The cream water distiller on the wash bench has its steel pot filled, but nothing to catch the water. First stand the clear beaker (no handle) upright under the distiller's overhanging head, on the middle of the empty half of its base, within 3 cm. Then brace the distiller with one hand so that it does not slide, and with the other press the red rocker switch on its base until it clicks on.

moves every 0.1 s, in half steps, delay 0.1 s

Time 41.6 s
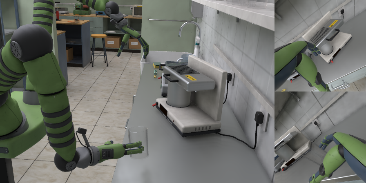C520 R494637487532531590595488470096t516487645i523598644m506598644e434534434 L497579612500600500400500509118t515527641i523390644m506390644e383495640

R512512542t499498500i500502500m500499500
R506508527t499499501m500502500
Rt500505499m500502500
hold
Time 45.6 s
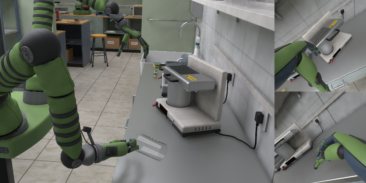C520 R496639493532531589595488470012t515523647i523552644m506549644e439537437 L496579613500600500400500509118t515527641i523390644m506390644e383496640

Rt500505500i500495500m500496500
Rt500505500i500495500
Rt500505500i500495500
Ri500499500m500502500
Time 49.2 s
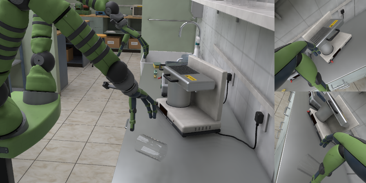C520 R511620500521597486557499582118t515472641i523611644m506611644e417503471 L496579613500600500400500509118t515527641i523390644m506390644e383496640

R499500504486492496500
hold
hold
hold
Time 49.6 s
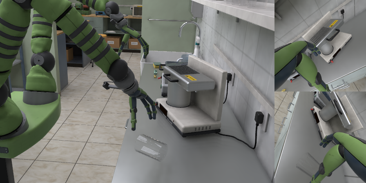C520 R511620501524595481554503584118t515472641i523611644m506611644e417502474 L496579613500600500400500509118t515527641i523390644m506390644e383496640

R500502500t500504502i500499500m500499500
R503516496t500508502i500495499m500495499
R507534493498500500500
R512558488t500505501i500496500m500495500
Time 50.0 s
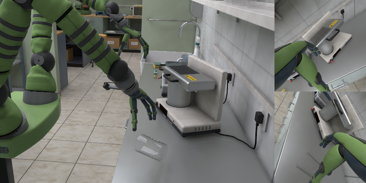C520 R511622501524595481554504584115t515477642i523607644m506607643e418503474 L496579613500600500400500509118t515527641i523390644m506390644e383496640

R516578484t500507501i500494500m500494500
R519588480t500508503
R521590479t500511500i500495500m500495500
R519580480500500498500i500495500m500495500
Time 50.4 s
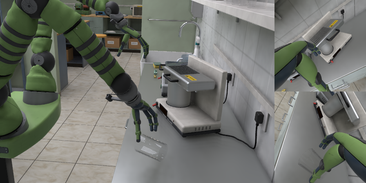C520 R515636498523595480554505584095t515490646i523600644m506600643e429511466 L497579613500600500400500509118t515527641i523390644m506390644e383496640

R516570484t500501497i500495500m500495500
R512554488i500495500m500495500
R509540491i500495500m500495500
R505524495i500495500m500495500
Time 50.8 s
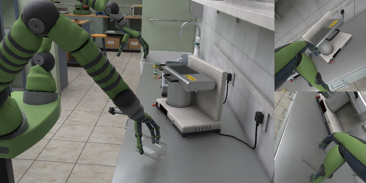C520 R517645496524595480554505584089t515490644i523594644m506595643e434519457 L497579613500600500400500509118t515527641i523390644m506390644e383496640

Rt500498500i500495500m500495500
Rt500498499i500495500m500495500
Rt500497500i500499500m500495500
Rt500498499i500501500m500495500
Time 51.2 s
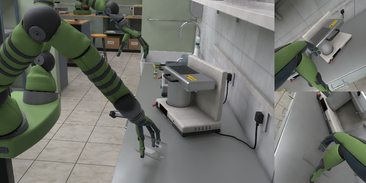C520 R518647495524595480554504584087t515486644i523588644m506587643e436523452 L496579613500600500400500509118t515527641i523390644m506390644e383496640

Ri500502500m500495500
Rm500495500
Rt500501501i500499500m501500500
Rt500509503i500495500m500499500
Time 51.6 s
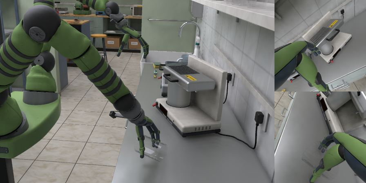C520 R518647495524595480554504584086t515485644i523590644m506583644e436523452 L496579613500600500400500509118t515527641i523390644m506390644e383496640

Rt500515504i500491500m500497500
R498494500t500517504i499489499m500495499
R498478500m500493498
R500456500502502500500t500511501i499490499m500491498
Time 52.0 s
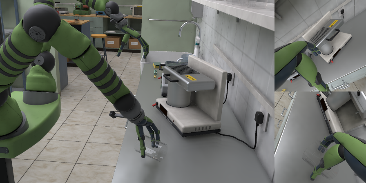C520 R518647495524595480554504584074t515495647i523585644m506584644e436522453 L497579613500600500400500509118t515527641i523390644m506390644e383496640

R508430503506504501500
R515412508514510504500
R525418512525516508500e478458570
R534434515535520511500e493482537
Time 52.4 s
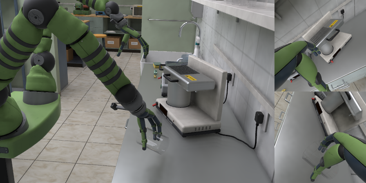C520 R519637496523596484556501583078t515492645i523586644m506585644e432515463 L496579613500600500400500509118t515527641i523390644m506390644e383496640

R540454516541524512500e511504510
R544466516543526512500e520516499
R544470518545526512500e523522491
R544474518545526512500e526526488
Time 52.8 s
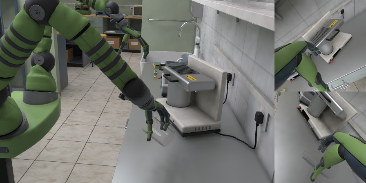C520 R525630500515599502567488574078t515492645i523586644m506585644e432513467 L497579613500600500400500509118t515527641i523390644m506390644e383495640

R544478518545526512500e529530484
R544480518545526512500
R544482518545526512500
R544484520545526512500
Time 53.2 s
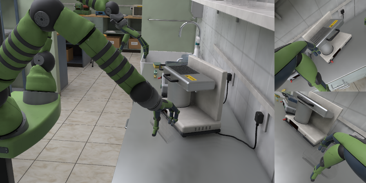C520 R532627504510597524577477559078t515492645i523586644m506585644e436517465 L497579613500600500400500509118t515527641i523390644m506390644e383495640

R544486520545526512500
R544486520545526512500
R542488518545526512500
R542490518545526512500
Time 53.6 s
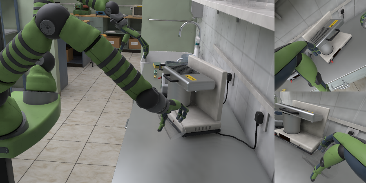C520 R539624508508589545586471541078t515492645i523586644m506585644e441522463 L497579613500600500400500509118t515527641i523390644m506390644e383495640

R542492518545526512500
R542494520545526512500
R540496520545528512500
R539496522545528512500
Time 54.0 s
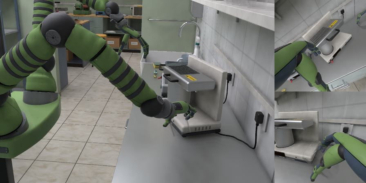C520 R546623512510576564593470521078t515492645i523586644m506585644e445528461 L497579613500600500400500509118t515527641i523390644m506390644e383495640

R539496522545526512500
R539498522545526512500
R539500522545526512500
R539502524545526512500t502513503
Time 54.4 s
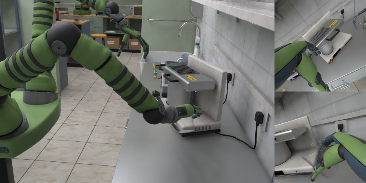C520 R553622517516560579597474501078t515492645i523586644m506585644e449535459 L496579613500600500400500509118t515527641i523390644m506390644e383495640

R537502523541526512500
R533502521539524512500
R528502518533520509500
R522502515527516508500t499512502
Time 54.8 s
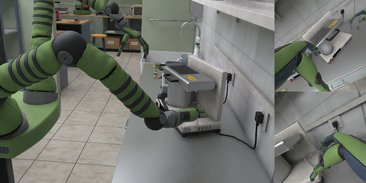C520 R559621521523542588597482483078t516492645i523586644m506585644e453541458 L497579613500600500400500509118t515527641i523390644m506390644e383495640

R516502512522514505500
R513502510518512504500
hold
hold
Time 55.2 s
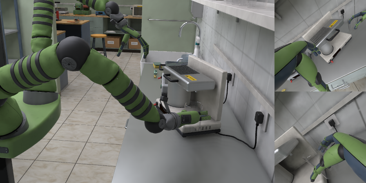C520 R563621523529532590596488473079t515491645i523586644m506585644e456545458 L496579613500600500400500509118t515527641i523390644m506390644e383495640

R500498500
hold
hold
R501500518
R507502539
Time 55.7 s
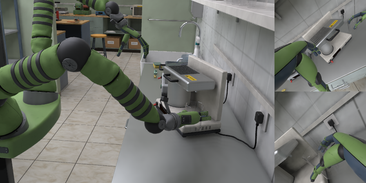C520 R563621523530531590595489473079t515491644i523586644m506585644e456546458 L496579613500600500400500509118t515527641i523390644m506390644e383495640

R513502566
R518504585
R522504600t501514503
R523506606
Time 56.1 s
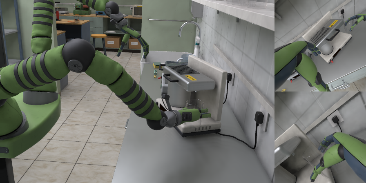C520 R566622535529531590596489473079t515491645i523586644m506585644e459548465 L497579613500600500400500509118t515527641i523390644m506390644e383495640

R522504602
R519502596
R517502583e519520563
R514500575500500498500
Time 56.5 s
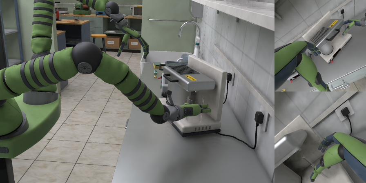C520 R570623551529531590596489473079t515491645i523586644m506585644e463552474 L497579613500600500400500509118t515527641i523390644m506390644e383495640

R512502558
R508504544
R504508527
R500510512
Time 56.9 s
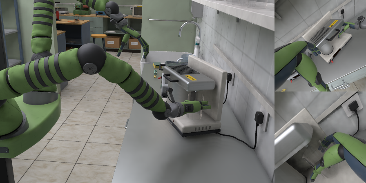C520 R572624559529531590596488473079t515491645i523586644m506585644e465554481 L496579613500600500400500509118t515527641i523390644m506390644e383495640

hold
hold
hold
Rt499507502i500495500m500495499 L497506494500498500500
Rt499500500i500499500m500499500 L497516490500496502500
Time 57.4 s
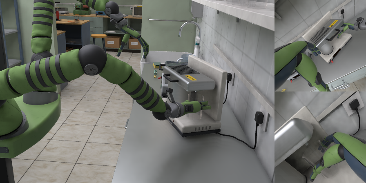C520 R572625559530531590595488473079t516491645i523587644m506585644e465555481 L496579613500600500400500509118t515527641i523390644m506390644e383495640

Rt500498502i500501500m500501500 L496526483502494502500
Rt500497499i500501500m500501500 L497534481501492504500
Rt500497499i500502500m500502500 L495542475503488506500
Rt500493498i500510500m500510500 L494550473503484508500
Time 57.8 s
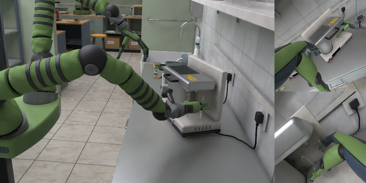C520 R572625559530531590595488473085t516488645i523588644m506587644e465555481 L496584610498600501400497505118t515527641i523390644m506390644e386495639

R498498500t500489498i500515500m500516500 L494556469503480508500
R497498495m500514499 L494560469505478509500
R491496481t499494498i500506499 L492564469505474509500
R484494457t499499499 L492564469505474509500
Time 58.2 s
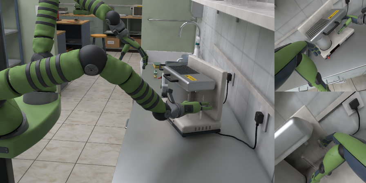C520 R572625559530531590595488473109t516478643i523602644m506602644e465555481 L495593606493600502400493495118t515527641i523390644m506390644e392495639

R477490434496500499500 L492564471505474509500
R471490419490502499500t500501500 L494564471505474509500
R472490429478502497500 L494564473507474507500
R473494448464504495500 L494566473507472507500
